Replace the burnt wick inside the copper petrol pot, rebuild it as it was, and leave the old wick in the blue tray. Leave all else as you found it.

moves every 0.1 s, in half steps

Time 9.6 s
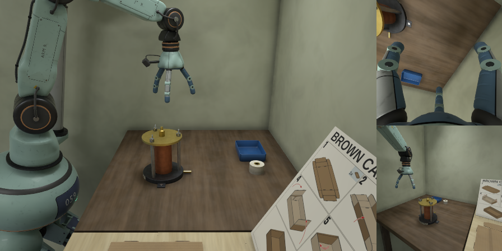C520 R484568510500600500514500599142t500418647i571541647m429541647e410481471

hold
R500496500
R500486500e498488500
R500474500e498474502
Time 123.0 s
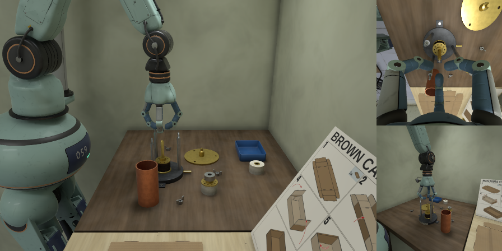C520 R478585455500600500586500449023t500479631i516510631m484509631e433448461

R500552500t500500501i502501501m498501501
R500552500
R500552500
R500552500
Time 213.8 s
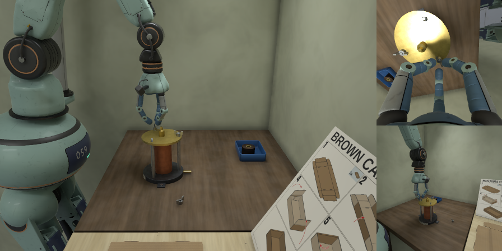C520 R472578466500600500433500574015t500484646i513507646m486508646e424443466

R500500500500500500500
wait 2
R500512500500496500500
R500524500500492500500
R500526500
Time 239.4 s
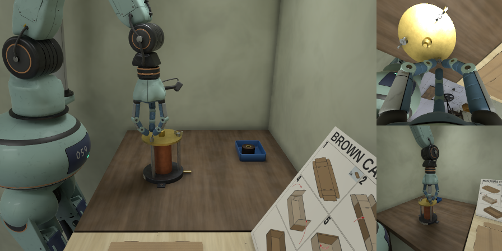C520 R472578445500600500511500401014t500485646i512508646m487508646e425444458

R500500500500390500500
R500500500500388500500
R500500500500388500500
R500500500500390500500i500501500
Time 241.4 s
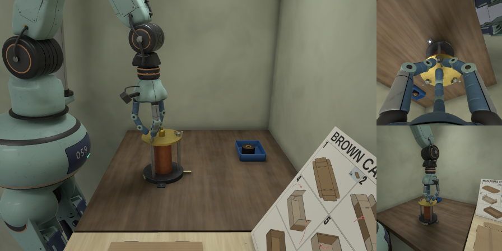C520 R472579445500600500458500591015t500484647i513508647m487508646e425444458

R500512500
R500524500
R500524500
R498520500500510500500
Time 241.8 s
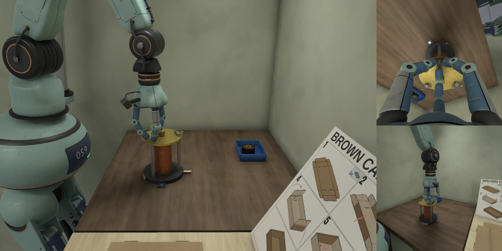C520 R472583445500600500459500591015t500484647i513508647m486507646e428446457

R498512500500550500500
R498504500500594500500
R498502500500614500500t500500499
R498502500500616500500
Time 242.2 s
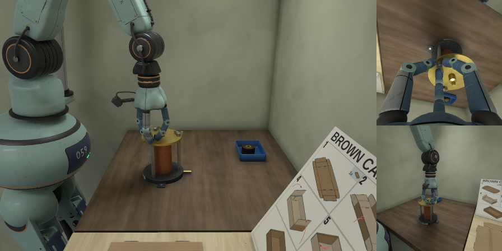C520 R472584445500600500515500599015t500484647i513508647m486507646e429446457

R500500500500620500500
R500500502500620500500
R500500502500620500500
R500500500500620500500t500501500
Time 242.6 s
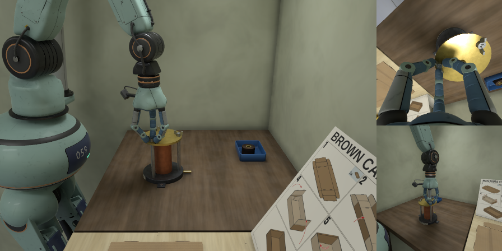C520 R472584445500600500587500550016t500484646i513508647m486507646e429446457

R500500500500620500500
R500500502500616500500
R500500502500618500500
R500500500500620500500t500501500
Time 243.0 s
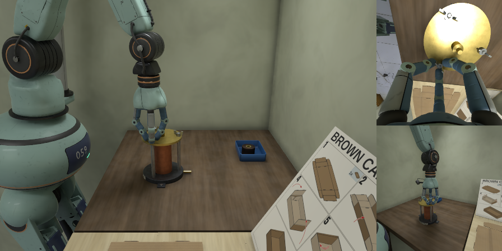C520 R472584445500600500593500463015t500484646i513508647m486507646e429446457

R502500500500620500500
R502500500500616500500
R502500500500618500500
R502500500500618500500t500502500
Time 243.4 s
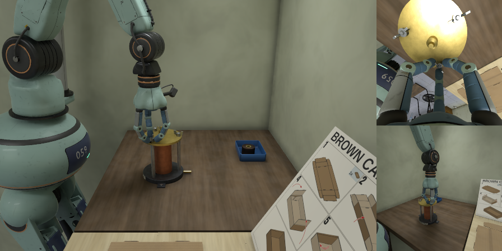C520 R472584445499600500518500402016t500484647i513508647m486507646e430446457

R500500500500618500500
R500500500498620500500
R502500500498618500500
R502502500500620500500
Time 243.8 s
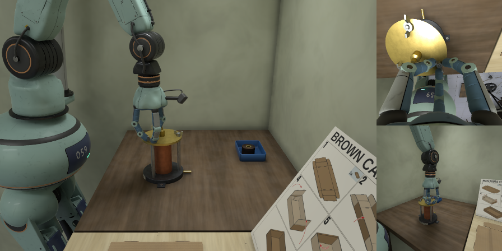C520 R472584445500600500435500424015t500484647i513508647m486507646e429446457

R500502498500618500500
R500498498500612500500t500501499
R500480500500570500500
R498464500500516500500
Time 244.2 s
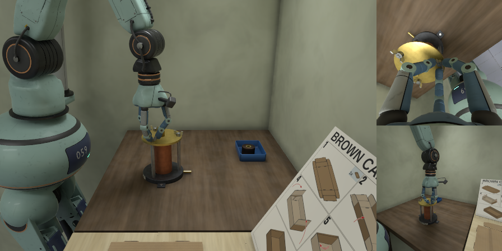C520 R472581445500600500402500478015t500484647i513508647m486507646e428445457

R498472498500456500500
R500490498500410500500
R502498500500392500500t500499500
R500500502500388500500
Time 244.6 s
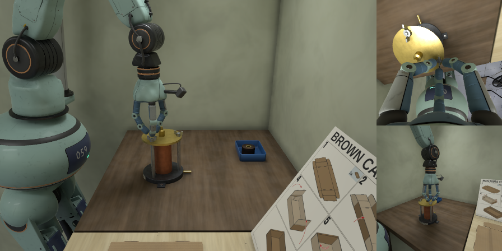C520 R472578445500600500436500423015t500485646i513508647m486508646e425444458

R500500500500388500500
R500500500500388500500
R500500500500390500500
R500500500500390500500
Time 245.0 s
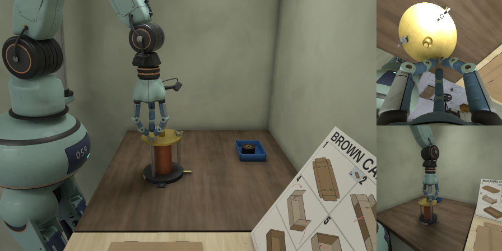C520 R472578445500600500504500400015t500484646i513508647m486508646e425444458

R500500500500388500500
R500500500500390500500
R500500500502388500500
R500500500502388500500
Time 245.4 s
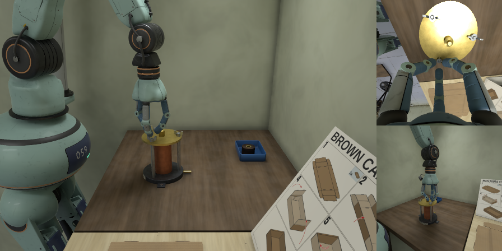C520 R472578445500600500584500446015t500484646i513508647m486508646e425444458

R500500500500390500500
R500500500500388500500
R500500500500388500500
R500500500500388500500
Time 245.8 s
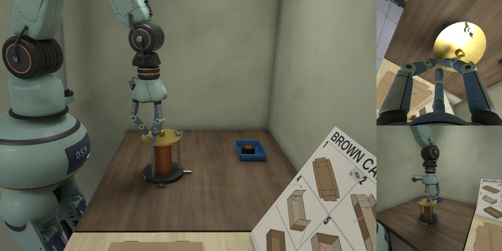C520 R472578445500600500596500528015t500484646i513508647m486508646e425444458

R500500500500388500500
R500500500500390500500
R500500500500388500500
R500500500500396500500
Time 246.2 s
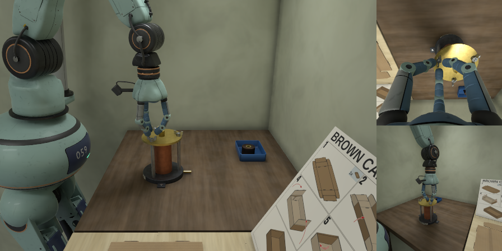C520 R472578445500600500553500585015t500484646i513508647m486508646e425444458

R500500500500434500500
R500500500500478500500
hold
hold
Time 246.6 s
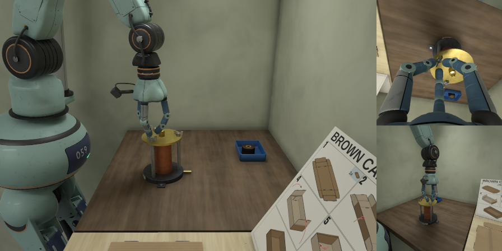C520 R472578445500600500526500597015t500484646i513508647m486508646e425444458

R500512500500498500500
R500524500
R500526500500498500500
R500522500500506500500
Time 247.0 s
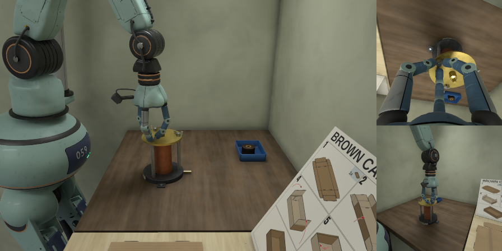C520 R472583445500600500525500597015t500484646i513508647m487508646e428446457

R500512498500550500500
R498504500500594500500
R498500500500614500500m499498500
R500500500500618500500
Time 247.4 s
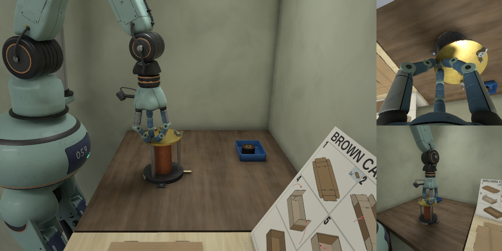C520 R472584445500600500581500558016t500484646i513508647m487510647e429446457

R500500498500618500500m499497500
R498500498500618500500m499496500
R498500500500618500500
R498500500500618500500
